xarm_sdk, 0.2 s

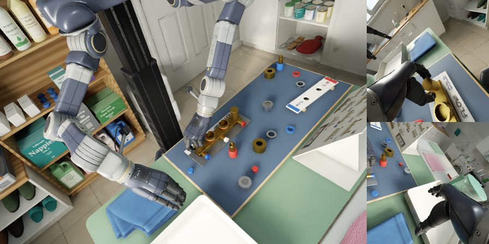R 542 -337 191, 0 0 -100, 82 57 0, 96, tips 15 -12 123, 21 106 124, 4 106 125, -13 107 122, -28 104 102. L 414 -106 80, 0 1 -100, -3 100 1, 43, tips 14 -18 124, 24 -76 125, 6 -76 125, -10 -41 62, -21 -40 58. Base. Camera 894 -388 780, -62 33 -71, 64 74 -22
right.set_servo_cartesian([541.6, -337.0, 190.6, -180.0, -0.2, 124.9])
right.set_gripper_position(850)
right.move_thumb(15.0, -12.0, 123.1)
right.move_index(21.1, 105.6, 124.2)
right.move_middle(4.0, 106.3, 125.3)
right.move_ring(-12.5, 106.7, 121.6)
right.move_little(-28.1, 104.4, 102.2)
left.set_servo_cartesian([414.2, -106.4, 80.1, 179.4, -0.1, -178.1])
left.set_gripper_position(380)
left.move_thumb(14.4, -18.0, 124.2)
left.move_index(23.6, -75.6, 125.1)
left.move_middle(6.4, -76.2, 125.1)
left.move_ring(-10.3, -40.7, 62.3)
left.move_little(-21.4, -39.5, 57.9)
base.move(0.0, 0.0, 0.0)

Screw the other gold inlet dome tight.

right.set_servo_cartesian([541.6, -337.8, 190.4, -180.0, -0.2, 124.9])
right.move_thumb(14.9, -12.0, 123.1)
left.set_servo_cartesian([413.9, -107.4, 80.5, 179.8, 0.0, -165.6])
left.set_gripper_position(373)
left.move_thumb(14.4, -17.9, 124.2)
left.move_index(23.7, -75.8, 124.9)
left.move_middle(6.5, -75.6, 125.1)
left.move_ring(-10.3, -40.7, 64.3)
left.move_little(-21.2, -39.1, 59.5)
